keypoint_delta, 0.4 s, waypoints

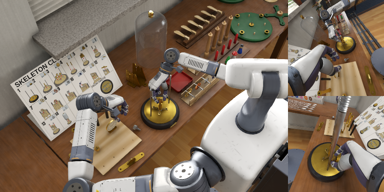R 54 1252 883, 18 91 -37, -90 0 -43, 10, tips 16 29 124, 15 64 125, 6 45 63, -10 42 56, -22 42 51. L -122 1118 709, 16 98 -9, -51 0 -86, 23, tips 15 -28 124, 24 -66 125, 7 -66 125, -10 -40 66, -21 -39 60. Base. Camera 1322, -2 81 59, 100 2 0

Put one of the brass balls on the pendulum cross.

R500509501491499495509499504t501510497i501491498m500500500r500500500l500500500 L500500500498500496502500504t500500500i500500500m500500500r500500499l500500500
